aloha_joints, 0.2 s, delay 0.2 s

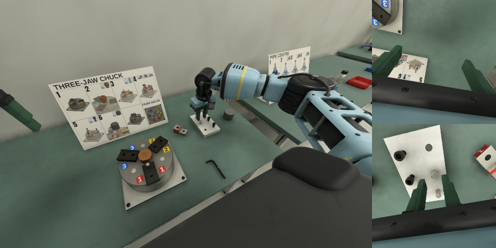R joints 112 46 -92 82 -94 84 -145, 582 -315 69, 1 -1 -100, -3 100 -1, 28. L joints 137 44 -87 93 106 -106 51, 514 252 303, -1 0 -100, 0 100 0, 110. Torso joints 402. Base. Head -26 46. Camera 188 -35 508, 63 -30 -72, -44 -90 0
[2.385, 0.773, -1.520, 1.621, 1.843, -1.846, 0.893, 1.00, 1.957, 0.799, -1.603, 1.432, -1.633, 1.471, -2.529, 0.26, 0.402, 0.000, 0.000, 0.000, -0.452, 0.801]

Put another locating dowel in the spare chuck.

[2.386, 0.773, -1.520, 1.621, 1.844, -1.847, 0.893, 1.00, 1.908, 0.791, -1.628, 1.416, -1.653, 1.400, -2.533, 0.26, 0.401, 0.000, 0.000, 0.000, -0.450, 0.800]
